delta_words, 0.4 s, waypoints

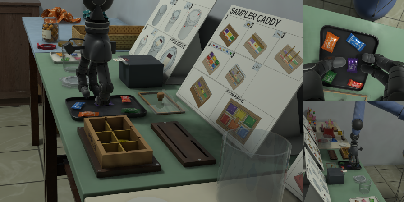R -124 370 1062, -1 100 0, -46 0 89, 38, tips 0 -31 159, 15 29 160, -15 30 160. Camera 390, 2 32 95, 100 -6 0

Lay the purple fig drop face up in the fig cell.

R right 1 down 4 near 1 tipaway 0 close 7t500505500i500495500m500495500
